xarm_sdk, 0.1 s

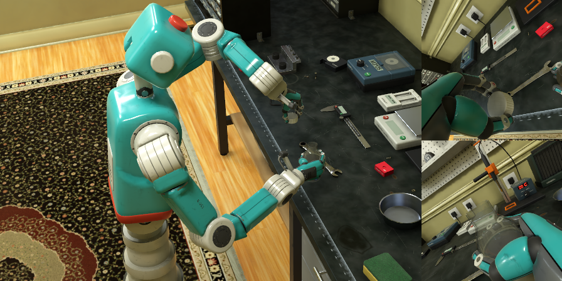R 450 -4 95, 38 92 -5, 92 -38 5, 12, tips 11 15 79, 16 40 80, 3 34 80, -8 37 78, -17 48 72. L 414 52 179, 0 0 -100, -88 -48 0, 24, tips 10 -12 82, 16 -46 83, 4 -47 83, -6 -28 37, -15 -27 34. Camera -71 -1331 1165, 16 80 -58, 97 -24 -7
right.set_servo_cartesian([449.8, -3.9, 95.0, 136.6, -86.0, 111.0])
right.set_gripper_position(167)
right.move_thumb(11.2, 14.8, 79.3)
right.move_index(15.6, 40.0, 80.1)
right.move_middle(3.2, 34.3, 80.4)
right.move_ring(-7.5, 37.4, 77.9)
right.move_little(-17.0, 48.1, 71.6)
left.set_servo_cartesian([413.7, 52.3, 179.0, 179.9, 0.2, -61.5])
left.set_gripper_position(328)
left.move_thumb(9.7, -11.8, 82.1)
left.move_index(16.0, -45.7, 82.9)
left.move_middle(4.4, -46.6, 82.7)
left.move_ring(-6.4, -28.2, 36.7)
left.move_little(-14.6, -27.2, 33.8)

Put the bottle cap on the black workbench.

right.set_servo_cartesian([455.4, -11.4, 91.1, 136.6, -86.0, 108.9])
right.set_gripper_position(0)
right.move_thumb(16.2, 54.3, 56.4)
right.move_index(13.1, 24.2, 73.5)
right.move_middle(2.9, 29.4, 78.5)
right.move_ring(-7.5, 32.2, 75.8)
right.move_little(-17.1, 45.9, 71.7)
left.set_servo_cartesian([418.4, 57.2, 170.2, 180.1, -0.1, -70.5])
left.set_gripper_position(127)
left.move_thumb(10.9, -27.2, 78.2)
left.move_index(14.5, -37.7, 80.6)
left.move_middle(4.7, -39.4, 79.8)
left.move_ring(-6.4, -28.3, 36.5)
left.move_little(-14.4, -27.2, 33.8)
